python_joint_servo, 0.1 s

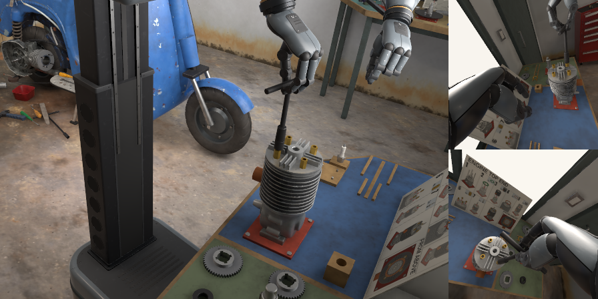R joints 86 58 -80 112 -116 73 -102, 505 -44 393, -9 0 -100, 100 -1 -9, 1, tips 17 36 123, 24 54 124, 6 54 124, -13 53 120. L joints 51 85 -62 106 125 -39 -30, 552 238 344, -11 -28 -95, -68 72 -13, 8, tips 17 -30 123, 25 -63 125, 6 -44 75, -13 -40 66. Torso joints 855. Base. Camera 910 -750 755, -52 66 -55, 75 66 9
right.servo_j([1.497, 1.015, -1.396, 1.949, -2.021, 1.277, -1.782])
right.gripper.move(0.001)
right.move_thumb(0.017, 0.036, 0.123)
right.move_index(0.024, 0.054, 0.124)
right.move_middle(0.006, 0.054, 0.124)
right.move_ring(-0.013, 0.053, 0.120)
left.servo_j([0.896, 1.476, -1.090, 1.848, 2.177, -0.676, -0.524])
left.gripper.move(0.008)
left.move_thumb(0.017, -0.030, 0.123)
left.move_index(0.025, -0.063, 0.125)
left.move_middle(0.006, -0.044, 0.075)
left.move_ring(-0.013, -0.040, 0.066)
torso.move(0.855)
base.move(0.000, 0.000, 0.000)

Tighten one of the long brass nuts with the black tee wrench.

right.servo_j([1.496, 1.018, -1.397, 1.956, -2.024, 1.278, -1.777])
right.gripper.move(0.000)
right.move_thumb(0.020, 0.063, 0.111)
right.move_index(0.023, 0.038, 0.117)
right.move_middle(0.006, 0.048, 0.121)
right.move_ring(-0.013, 0.048, 0.118)
left.servo_j([0.896, 1.477, -1.090, 1.849, 2.178, -0.675, -0.525])
left.move_thumb(0.017, -0.030, 0.124)
left.move_index(0.025, -0.064, 0.125)
